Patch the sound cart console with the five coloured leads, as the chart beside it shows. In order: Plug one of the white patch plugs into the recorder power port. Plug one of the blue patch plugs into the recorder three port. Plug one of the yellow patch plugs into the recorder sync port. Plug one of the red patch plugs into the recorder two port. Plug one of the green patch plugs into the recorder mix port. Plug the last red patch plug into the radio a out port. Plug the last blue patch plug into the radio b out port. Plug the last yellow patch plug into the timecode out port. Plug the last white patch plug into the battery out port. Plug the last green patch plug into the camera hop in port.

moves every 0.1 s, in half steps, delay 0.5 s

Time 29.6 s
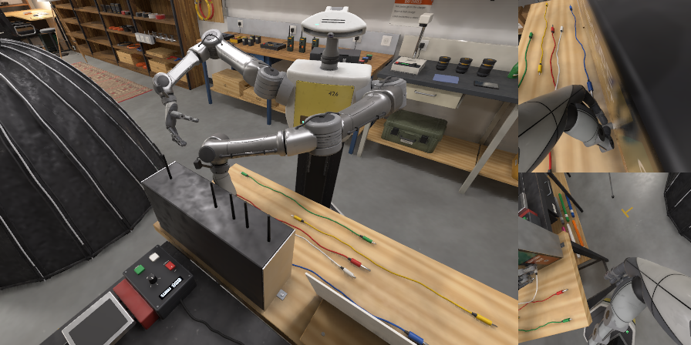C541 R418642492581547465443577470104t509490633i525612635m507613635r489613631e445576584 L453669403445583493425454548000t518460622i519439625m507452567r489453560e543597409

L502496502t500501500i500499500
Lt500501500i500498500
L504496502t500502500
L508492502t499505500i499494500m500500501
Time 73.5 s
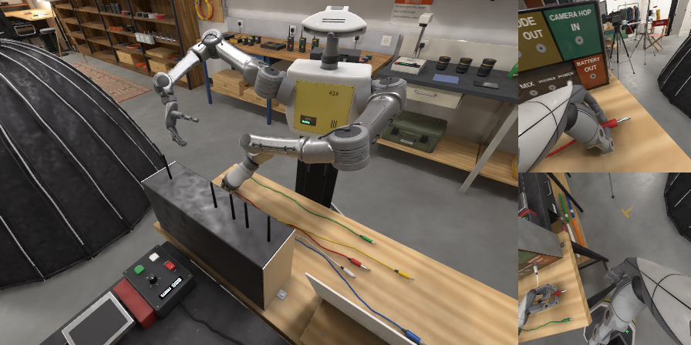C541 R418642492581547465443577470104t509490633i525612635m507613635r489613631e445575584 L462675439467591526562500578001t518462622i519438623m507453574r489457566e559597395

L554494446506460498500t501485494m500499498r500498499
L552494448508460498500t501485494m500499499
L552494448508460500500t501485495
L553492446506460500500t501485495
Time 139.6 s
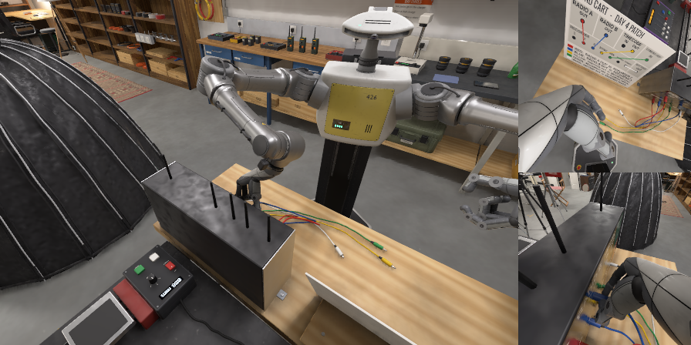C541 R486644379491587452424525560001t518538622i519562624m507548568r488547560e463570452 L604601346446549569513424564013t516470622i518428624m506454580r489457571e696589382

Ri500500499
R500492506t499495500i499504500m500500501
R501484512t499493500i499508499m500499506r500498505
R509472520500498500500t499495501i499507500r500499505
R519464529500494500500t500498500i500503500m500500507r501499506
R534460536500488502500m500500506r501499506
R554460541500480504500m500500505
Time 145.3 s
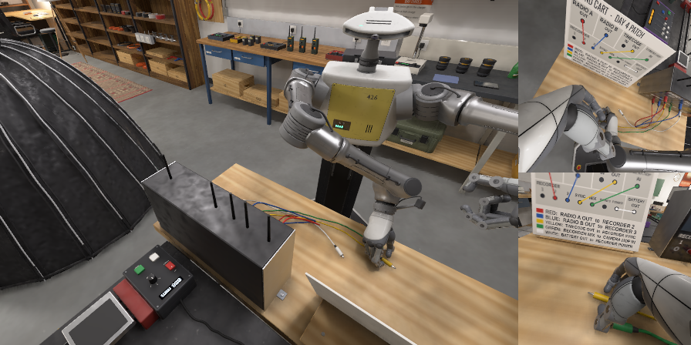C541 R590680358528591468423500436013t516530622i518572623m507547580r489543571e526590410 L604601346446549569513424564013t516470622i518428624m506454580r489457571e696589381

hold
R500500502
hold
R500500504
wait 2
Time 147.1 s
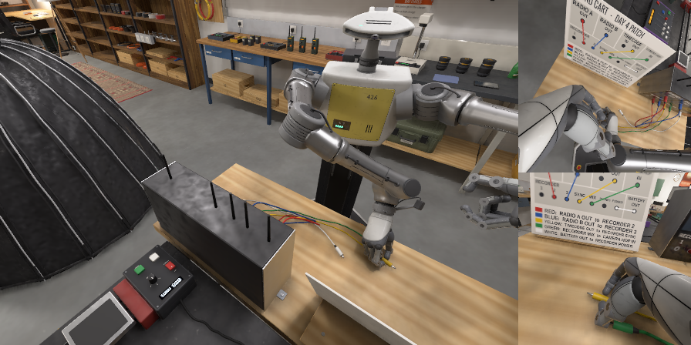C541 R590681357527591468423500436003t517537622i519564623m507547580r489543571e526590410 L604601346446549569513424564013t516470622i518428624m506454580r489457571e696589381

R498490502t500508497i501492496m500500496r500500497
R498478502t500505498i501495497m500500497r500500497
R496458504t500505498m500500497r500500497
R492442508500502500500t500505499i501495498m500500497r500500497
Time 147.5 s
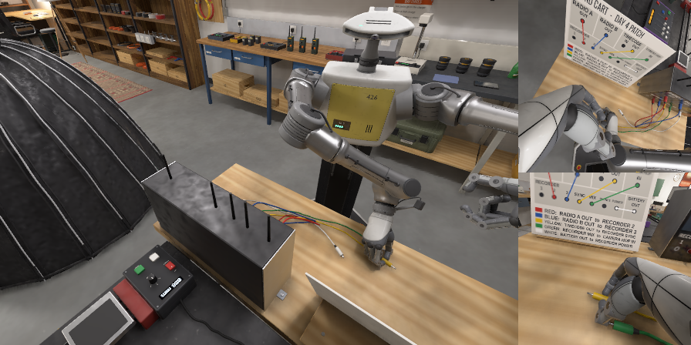C541 R590681357527591468423501436000t518539622i519563623m507547579r489543571e526590410 L604601346446549569513424564013t516470622i518428624m506454580r489457571e696589381

R475428513500508498500t500505498m500500497r500501497
R459424520500514498500t500507498i501493497m500500497r500501497
R441424529500520496500t500508497i501491496m500500497r500501497
R428426537500524494500t501510496i502490495m500500497
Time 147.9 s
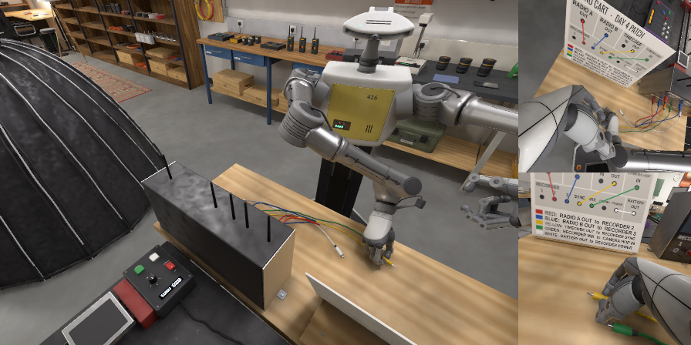C541 R590677357527591468423501436000t518539622i519562623m507547575r490543566e525587411 L604601346446548569513424564013t516470622i518428624m506454580r489457571e696589381

R420428538502528494500t501512496i502489495m500501497r500501498
R418428538502528494500t501513495i503488494
R418428540502528496500t501514495i503486493r499502499
R418428540502528496500t501514494
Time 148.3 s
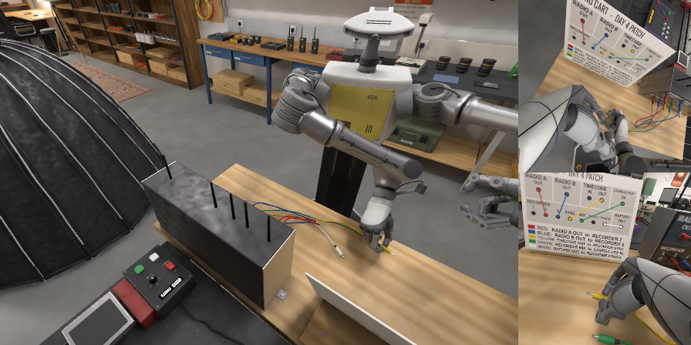C541 R582662361526590465418502443000t518539622i519562623m507547571r489545562e518577414 L604601346446548569513424564013t516470622i518428624m506454580r489457571e696589381

R418428540502530496500t501515494i500485492
R416434540502530494500t501515494
R412446542502528494500t501515494
R406458544502528494500t502515494
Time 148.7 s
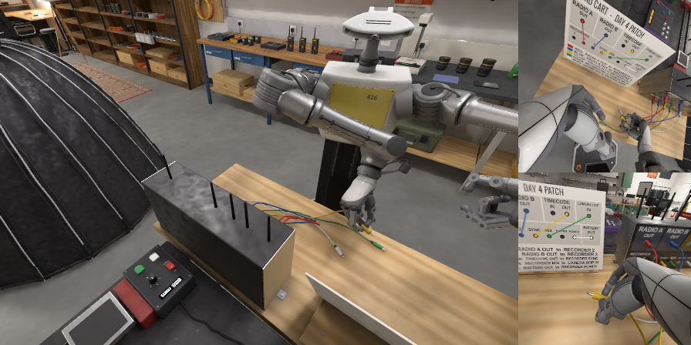C541 R566648368523589461409506459000t518540621i522562623m507548568r489546560e504567421 L604601346446548569513424564013t516470622i518428624m506454580r489457571e696589381

R400476547502530496500t501515494e433484557
R398488549502530496500t501515494e433492559
R396496549502530494500t501515494e431500563
R394500549502530494500t501515494
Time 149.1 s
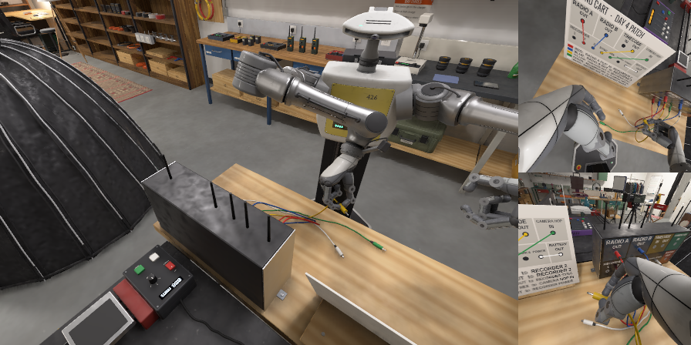C541 R549634376519589458403510478000t518540622i519561623m507548568r488547560e490559432 L604601346446548569513424564013t516470622i518428624m506454580r489457571e696589381

R394500551502528496500t501515494
R396500551502528496500t501515494
R396500551502530494500t501515494
R396500549502530494500t501515494
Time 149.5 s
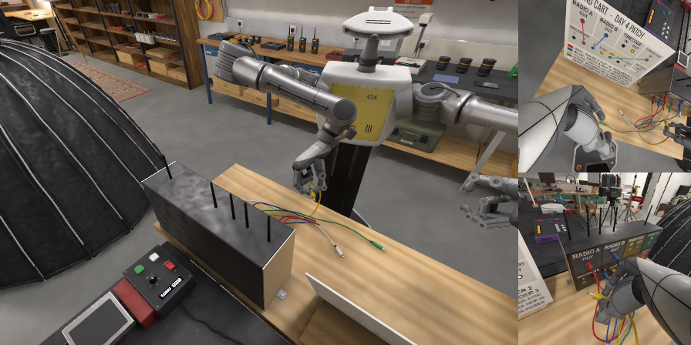C541 R528631385513588455401514499000t518540622i519561623m507548568r488547560e476557445 L604601346446548569513424564013t516470622i518428624m506454580r489457571e696589381

R396504549502528496500t501513495i502488494e454510584
R398510549500528496500t501514495i503486493e460512582
R400518547500528496500t501513495i502487493e464518576
R404524546502528494500t500508497i501492496e469522569
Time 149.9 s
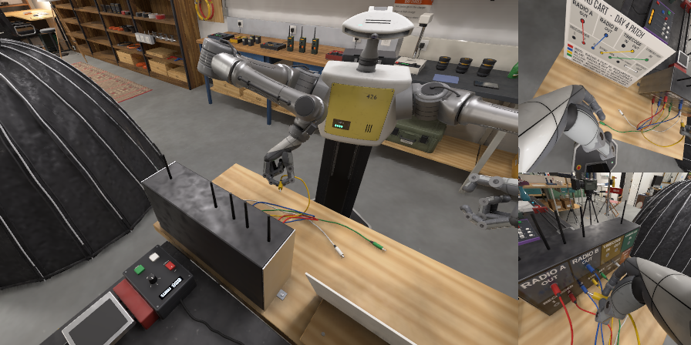C541 R506631395508588454403518519000t518540622i519561623m507548568r488547560e462558461 L604601346446549569513424564013t516470622i518428624m506454580r489457571e696589382

R412530538502528496500t500506498i500494497
R423530527500524496500t500506498
R438528509500520496500t500507498i501492497
R452524494500518498500t500506498i501493497
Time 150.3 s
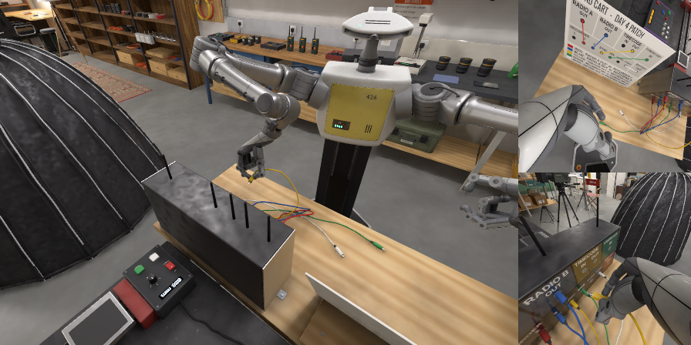C541 R485633405502588453410522537000t518540622i520561623m507548568r488547560e453561479 L604601346446549569513424564013t516470622i518428624m506454580r489457571e696589381

R469522485502514498500t500507497i501492496
R481518481500510500500t500507497
R489510483500508500500t501509497i502490495
R494504490t500507497i501492496
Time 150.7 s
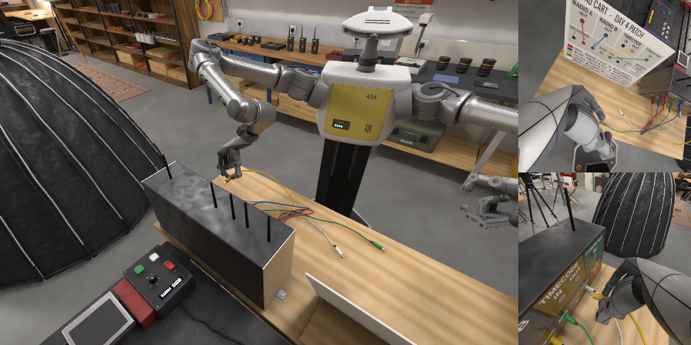C541 R468640410498589454419525552000t518540622i519562624m507548568r488547560e449566489 L604601346446549569513424564013t516470622i518428624m506454580r489457571e696589381

R496500498t500506498i501493497
R500500500t500506498
R500500502t500507498
Rt500507498
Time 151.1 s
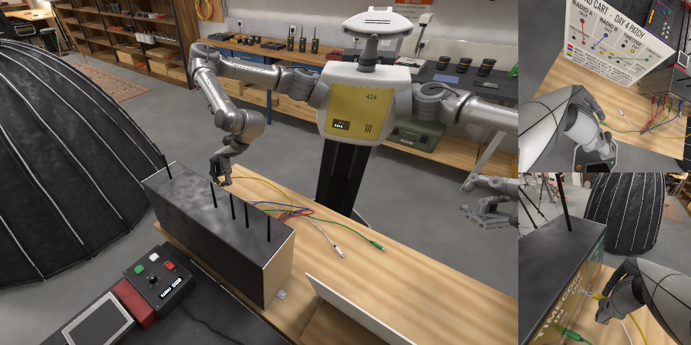C541 R463644406495589455423525559000t518540622i519562623m507548568r488547560e449568485 L604601346446549569513424564013t516470622i518428624m506454580r489457571e696589381

hold
hold
R500496500500500498500
R496496498502500496500t500506498
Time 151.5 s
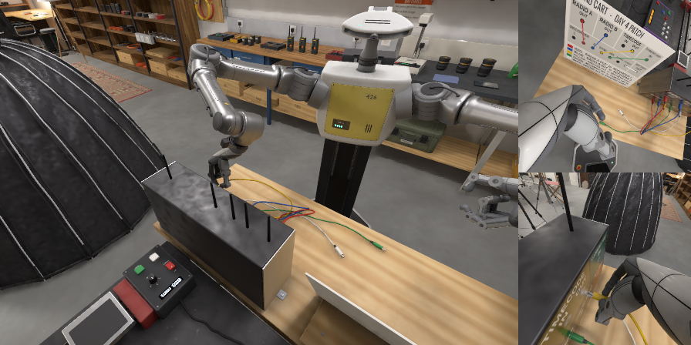C541 R463644405495589455424525560000t518540622i519562624m507548568r488547560e449568485 L604601346446549569513424564013t516470622i518428624m506454580r489457571e696589381

R492496496t500506498
R492498494t500507498
R496498494502500500500t500507498
R496498496t500506498
R496498496t500506497
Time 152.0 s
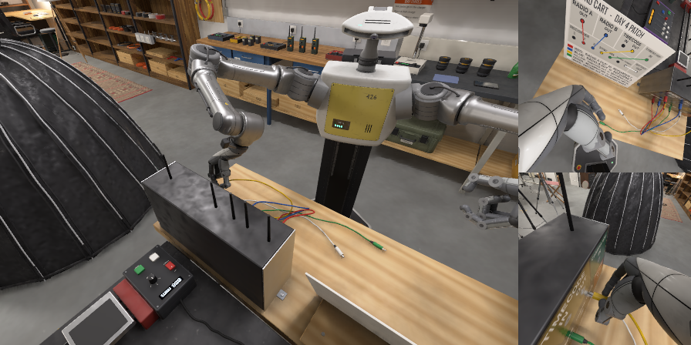C541 R462644405495589455424526560000t518540622i519562624m507548568r488547560e449568485 L604601346446549569513424564013t516470622i518428624m506454580r489457571e696589381

R494498496t500506497
Rt500506498
Rt500508498i502491496
Rt500510497i502489494
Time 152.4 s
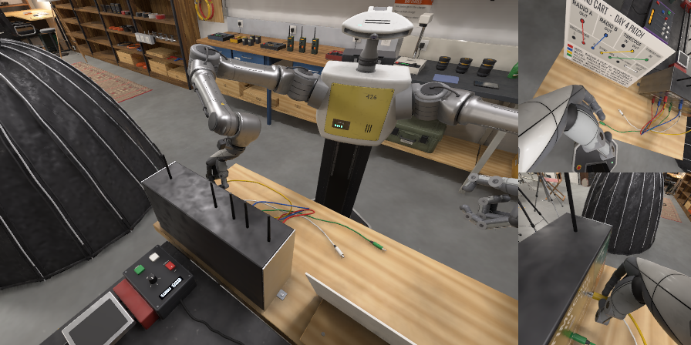C541 R461644404496590457424526560000t518540622i519562624m507548568r488547560e449568483 L604601346446549569513424564013t516470622i518428624m506454580r489457571e696589381

Rt500511496i502488494
Rt501513495i503487492
R498500498t501520491i504480488
R494500496t502523490i505478486
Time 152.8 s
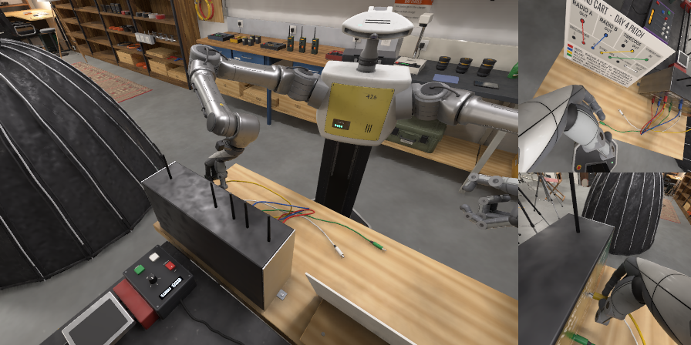C541 R460644403496590457424525560000t518540622i519562624m507548568r488547560e449569483 L604601347446549569513424564013t516470622i518428624m506454580r489457571e696589381

R492498492t502523490
R490498490t502523489
R489498487t502523489
R487500485t502523489
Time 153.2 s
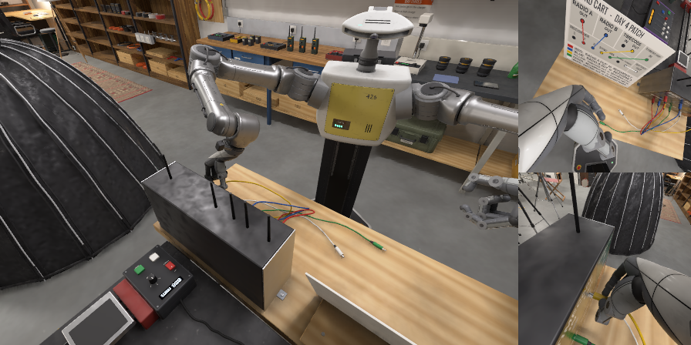C541 R460644403496590457424525560000t518540622i520561623m507548568r488547560e449569483 L604601346446549569513424564013t516470622i518428624m506454580r489457571e696589381

R487500485t502523489
R489500487t502523489
Rt503523489
Rt503523489
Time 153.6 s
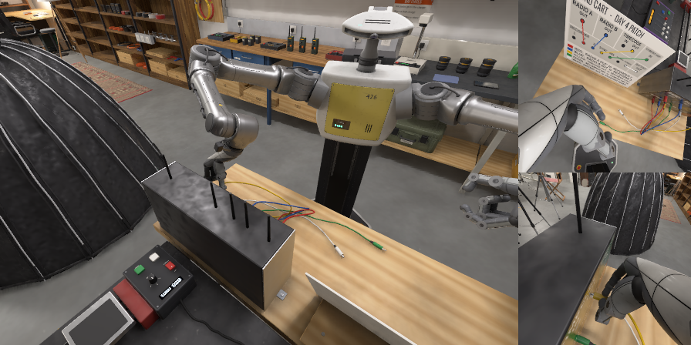C541 R459644402496590457424525560000t518540622i519561623m507548568r488547560e450569482 L604601347446549569513424564013t516470622i518428624m506454580r489457571e696589381

Rt503523489
Rt503523489
Rt503523489
R494498494t503523489
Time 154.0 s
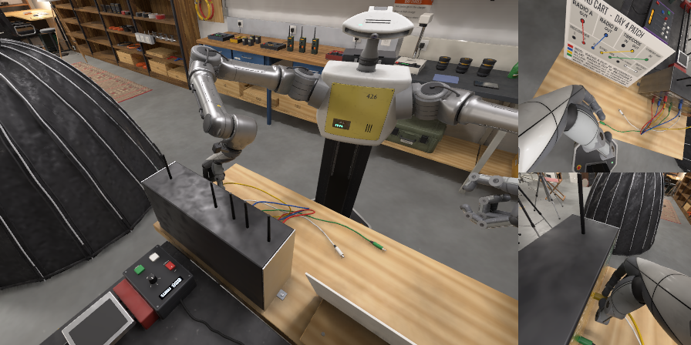C541 R459644401496590457424525560000t518540622i519561623m507548568r488547560e450569482 L604601347446549569513424564013t516470622i518428624m506454580r489457571e696589381

R496498498t503523489
R500498502t503523489
R502498504t503523489
R504498506t503523489
Rt503523489
R502498504t502521490i504480488
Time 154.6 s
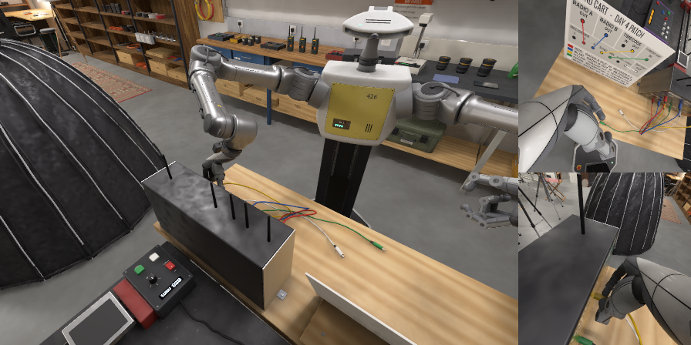C541 R459644401496590457424525560000t518540622i519561623m507548568r488547560e450569482 L604601346446549569513424564013t516470622i518428624m506454580r489457571e696589381

Rt502522490
Rt502520491i504482489
Rt502522489i504479487
Rt502518492i503483490
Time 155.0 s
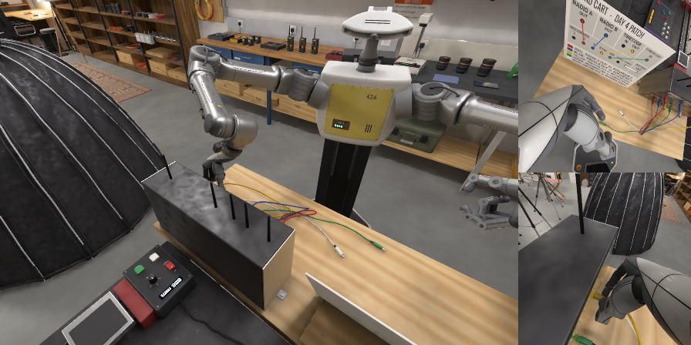C541 R459644401496590457424525560000t518540622i519561623m507548568r488547560e449569482 L604601346446549569513424564013t516470622i518428624m506454580r489457571e696589381

Rt500506498i501494498
R500498502t500499500i499500500
Ri500501500
R500498502
R500496502t500500499i500501500
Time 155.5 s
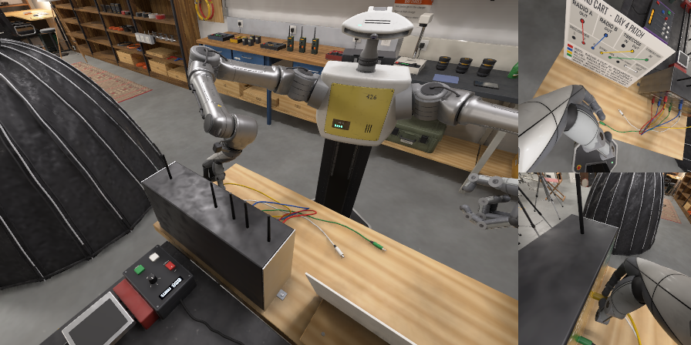C541 R459644401496590457424525560000t518540622i520561623m507548568r488547560e449569482 L604601346446549569513424564013t516470622i518428624m506454580r489457571e696589382

R500494504t500497500i500503500
R502488508t499493500i499507500m500499504r500499503
R503478512t499492500i499507500m500499507r501497507e502488508
R513468521500496500500t499495500m500498508r501497507e501484516
R527460529500492502500i499502500m499500507r500498506e503480520
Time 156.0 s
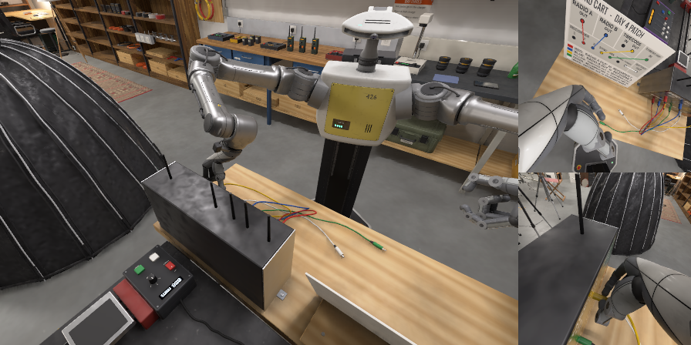C541 R459644401496590457424525560001t518538622i520563623m507548568r488547560e449569483 L604601346446549569513424564013t516470622i518428624m506454580r489457571e696589381

R548458538500488504500r500500504
R566462539500484504500m500501503r500500503
R585470528500478504500
R594480510500476506500
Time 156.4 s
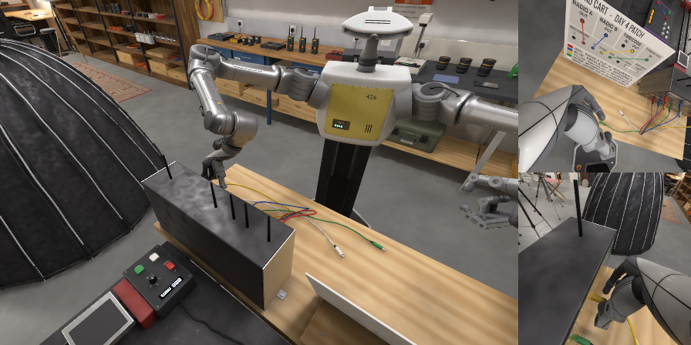C541 R459641403496590457424526560011t517531622i519570623m507547573r489544565e450567485 L604601346446549569513424564013t516470622i518428624m506454580r489457571e696589381

R601488485500474506500
R602496467502474506500e532482411
R604498455502472506500e543482400
R602498451500474506500e547486400
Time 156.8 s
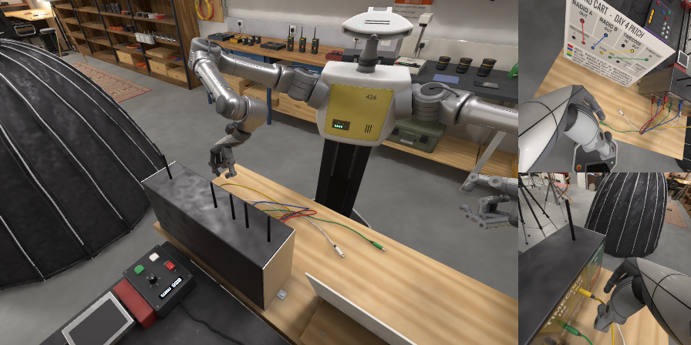C541 R470633410498590456418524552012t516530622i518571623m507547579r489544571e451563488 L604601346446549569513424564013t516470622i518428624m506454580r489457571e696589381

R602498451500474506500e553492402
R602498451498474506500e558492407
R600498451498472506500e562494413
R600498451500472504500e566496417
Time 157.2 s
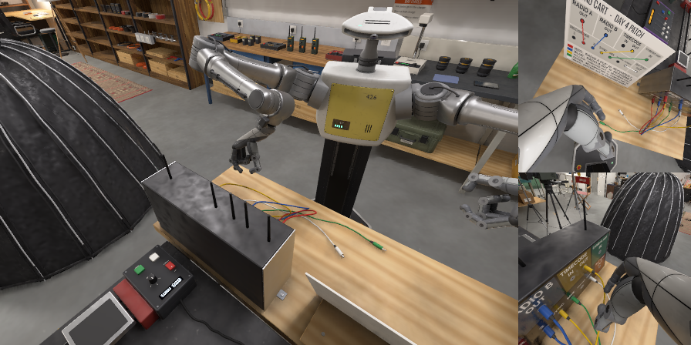C541 R490631406502590456409519536013t516530622i518571623m507547580r489544571e457559472 L604601346446549569513424564013t516470622i518428624m506454580r489457571e696589381

R600498451500474504500
R598500450498474506500
R596504452498474506500
R590512456498474506500
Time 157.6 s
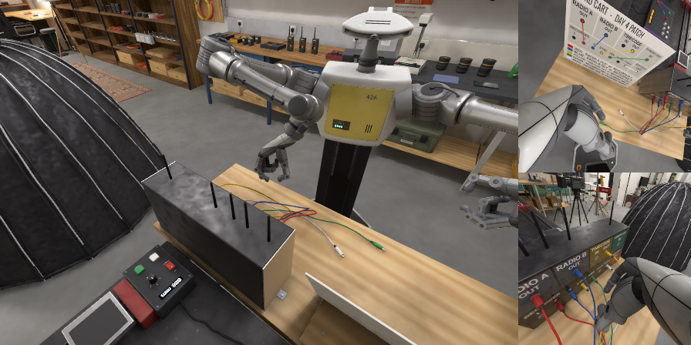C541 R512631395505590456403515519013t516530622i518571623m507547580r489544571e469557453 L604601346446549569513424564013t516470622i518428624m506454580r489457571e696589381

R576530465498472506500
R557552473498472504500
R539574484498474504500
R524590491498476504500
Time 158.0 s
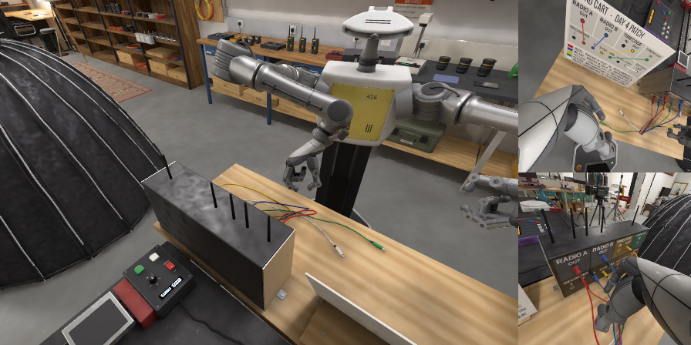C541 R533631384509590458401510500013t516530622i518571623m507547580r489544571e484556437 L604601346446549569513424564013t516470622i518428624m506454580r489457571e696589381

R518596497498476506500
R514592497498478506500e517550473
R514580499498482504500
R510566498500484502500
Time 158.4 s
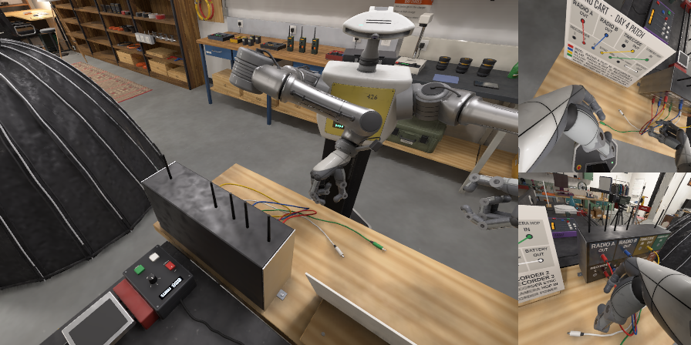C541 R548639376513591460402506481013t516530622i518571623m507547580r489544571e494562428 L604601346446549569513424564013t516470622i518428624m506454580r489457571e696589381

R506546500500488502500
R502528502
R500512504
R500504502500498500500
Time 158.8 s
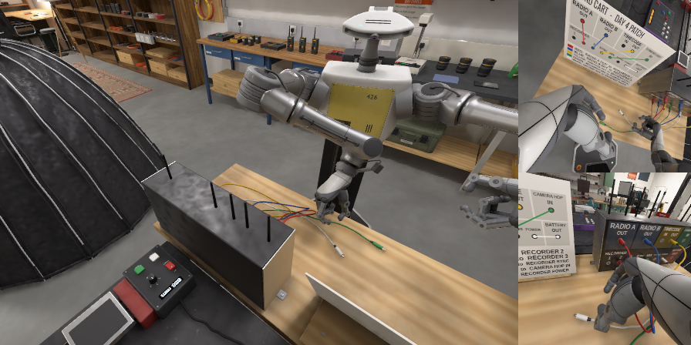C541 R552658375516591462406502466013t516530622i518571623m507547580r489544571e498572422 L604601346446549569513424564013t516470622i518428624m506454580r489457571e696589381

hold
hold
hold
R500506496498500500500
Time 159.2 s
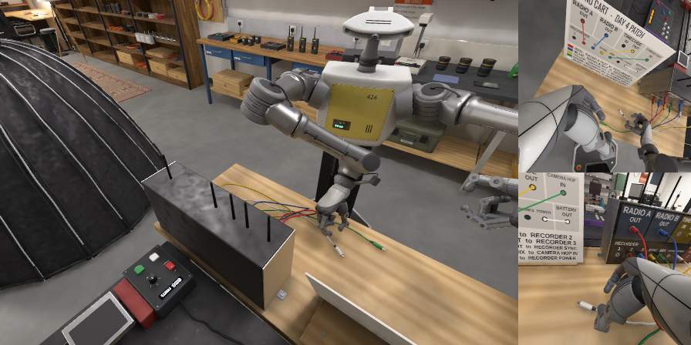C541 R554667374517591463408501460013t516530622i518571623m507547580r489544571e500577420 L604601346446549569513424564013t516470622i518428624m506454580r489457571e696589381

R504516490
R509530480
R509538476
R507542480498502500500
R505538486
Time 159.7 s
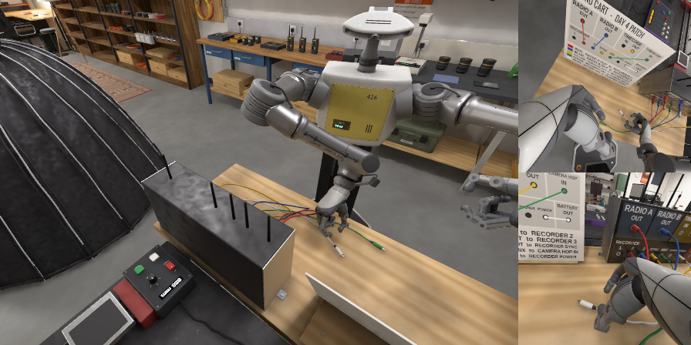C541 R554668374517591463409501459013t516530622i518571623m507547580r489544571e500577420 L604601346446549569513424564013t516470622i518428624m506454580r489457571e696589381

R502528494
R500518500500500500500
R500510502
R500506502
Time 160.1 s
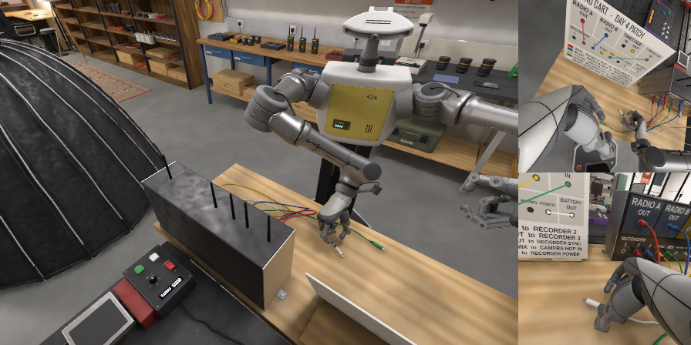C541 R556674370517591463409500459013t516530622i518571623m507547580r489544571e503583417 L604601346446549569513424564013t516470622i518428624m506454580r489457571e696589381

hold
hold
hold
Rt500503500i500497500
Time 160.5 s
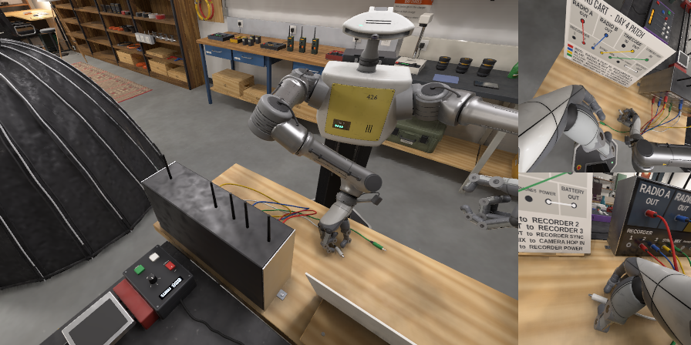C541 R556680368517591462408500460013t516530622i518571623m507547580r489544571e504587416 L604601346446549569513424564013t516470622i518428624m506454580r489457571e696589381

R500498500t501504500i501495500
Rt501505500
Rt501504500i501495500
Rt501504500i500495500
Rt501504500i500495500
Rt501504500i500495500
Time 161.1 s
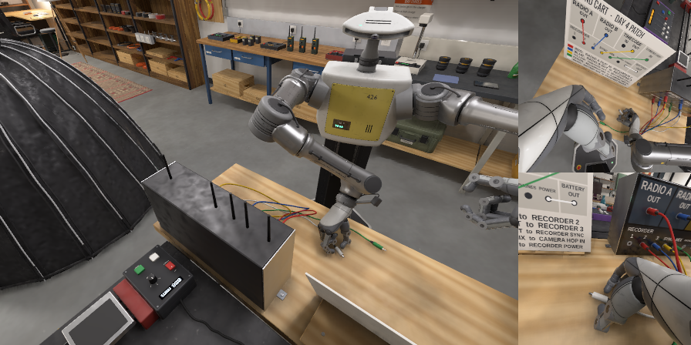C541 R557681368517591462409500460010t517532622i518570623m507547580r489544571e505587416 L604601346446549569513424564013t516470622i518428624m506454580r489457571e696589381

Rt500502500i500497499
Rt501508497i502492495m500500498r500500498
Rt501514494i503486492m500500496r500500497
R500490504t501516494i503486492r500500497
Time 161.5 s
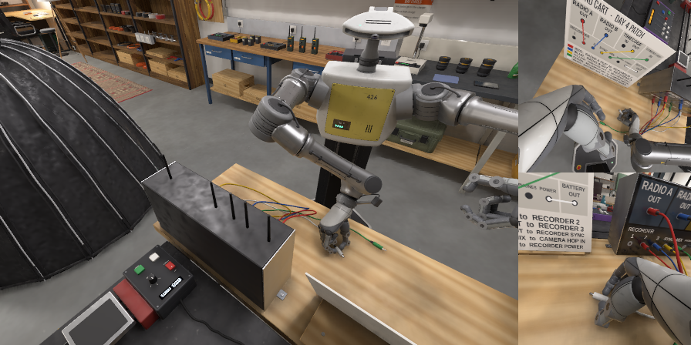C541 R557681368517591462409500460002t517537622i519563624m507547580r489544571e505587416 L604601346446549569513424564013t516470622i518428624m506454580r489457571e696589381

R500478504t501516494i502485493m500500497r500500497
R498458504t501515494m500500497r500500497
R496442504500502500500t501515494i503485492m500500497r500500497
R490424508500506500500t501515494m500500497r500501497
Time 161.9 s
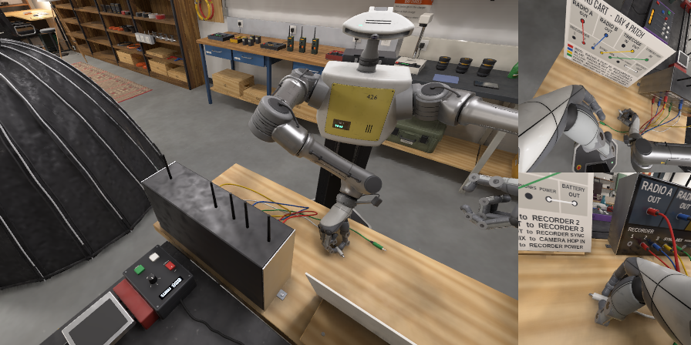C541 R557681368517591462409500460000t518539622i519561623m507547579r489544570e505587416 L604601346446549569513424564013t516470622i518428624m506454580r489457571e696589381

R483412511500508498500t501515494m500500497r500501497
R477402515500512496500t501515494m500500497r500501497
R471396517500516496500t501515494m500500497
R467394521500518496500t501515494m500501497r500501498
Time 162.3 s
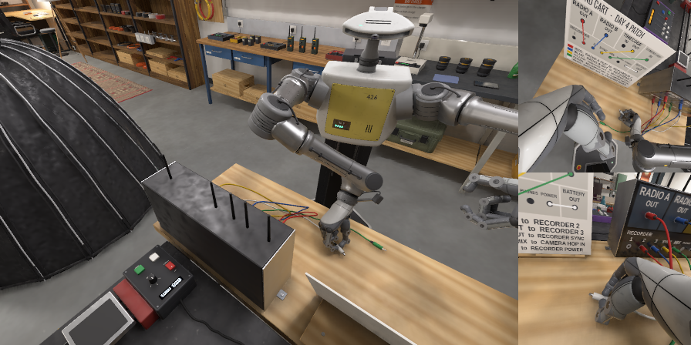C541 R557675368517591462409500460000t518540622i519561623m507547574r489544566e503582417 L604601346446548569513424564013t516470622i518428624m506454580r489457571e696589381

R465396520500518496500t501515494
R459408524500518494500t501515494r500502499
R451422530502518494500t501515494
R436444539502518496500t501515494
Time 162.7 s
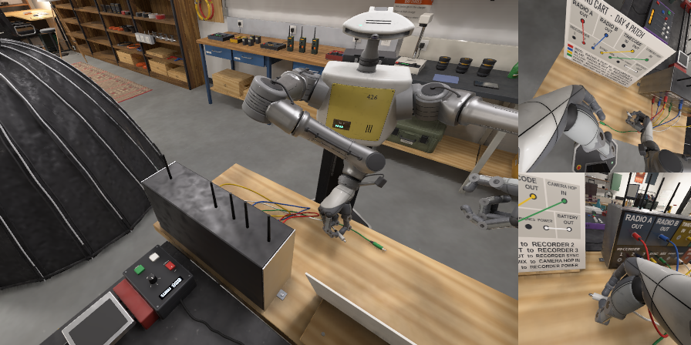C541 R553657370515591461406501466000t518540622i519561623m507547570r489545562e498570423 L604601346446548569513424564013t516470622i518428624m506454580r489457571e696589381

R422464548500518496500t501515494e443476555
R411484556500520496500t501515494
R405494560500520496500t501515493
R403500560502520496500t501515493
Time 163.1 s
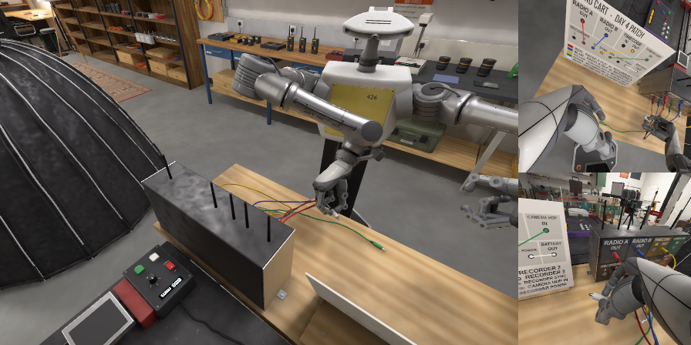C541 R545637374514590459403505478000t518540622i519561623m507548568r489547560e490559432 L604601346446548569513424564013t516470622i518428624m506454580r489457571e696589381

R401500560502520496500t501515494
R401500562502518496500t501515494i503486492
R403500562500518496500t501515494
R403500562500520496500t501515494e444508596
